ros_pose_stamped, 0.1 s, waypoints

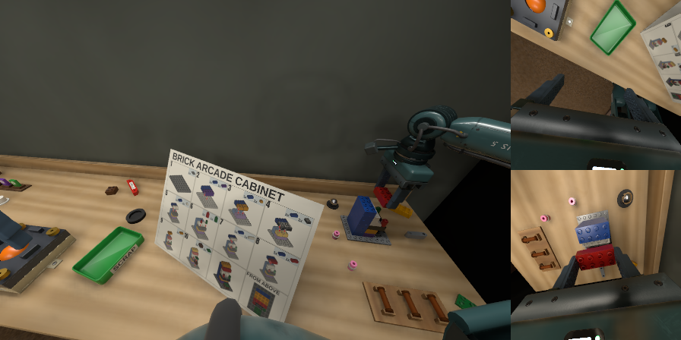R 409 -419 1014, 0 0 -100, 97 -25 0, 62. L 321 398 1103, 1 -1 -100, 0 -100 1, 110. Base. Camera 116 -12 1356, 80 -11 -59, -14 -99 0
right_pose: {position: {x: 0.4092, y: -0.4187, z: 1.0144}, orientation: {x: 0.790, y: 0.612, z: 0.001, w: 0.001}}
right_gripper: {position: 0.0624}
left_pose: {position: {x: 0.3207, y: 0.3985, z: 1.1028}, orientation: {x: 1.000, y: 0.001, z: 0.005, w: 0.005}}
left_gripper: {position: 0.1100}
base: {forward: 0.0000, left: 0.0000, turn_left: 0.000}

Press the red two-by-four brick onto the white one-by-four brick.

right_pose: {position: {x: 0.4097, y: -0.4194, z: 1.0006}, orientation: {x: 0.798, y: 0.603, z: -0.001, w: 0.004}}
right_gripper: {position: 0.0518}
left_pose: {position: {x: 0.3204, y: 0.3984, z: 1.1022}, orientation: {x: 1.000, y: 0.001, z: 0.000, w: 0.001}}
base: {forward: 0.0002, left: 0.0000, turn_left: 0.000}
